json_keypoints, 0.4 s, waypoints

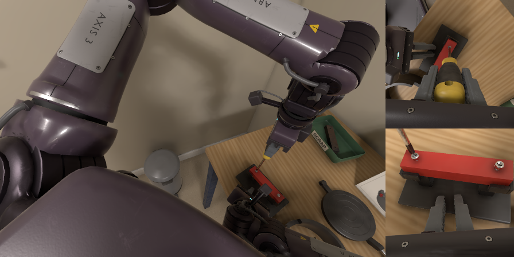R 384 -13 884, 72 -7 -69, -10 -100 0, 13. L 438 21 1086, 0 0 -100, 100 8 0, 33. Base. Camera 112 44 1506, 48 35 -81, 60 -80 0
{"right": {"points": [297.5, -4.6, 967.0, 385.8, 3.7, 884.5, 382.7, -29.0, 884.4]}, "left": {"points": [438.2, 20.7, 1206.2, 464.6, 23.1, 1086.2, 412.2, 18.8, 1086.1]}, "base": [0.0, 0.0, 0.000]}

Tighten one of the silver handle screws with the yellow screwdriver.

{"right": {"points": [297.7, -6.6, 960.4, 385.2, 2.0, 877.1, 382.4, -30.7, 877.3]}, "left": {"points": [437.7, 20.3, 1199.1, 446.6, 25.5, 1079.2, 428.8, 15.9, 1079.1]}, "base": [0.3, -0.1, 0.000]}
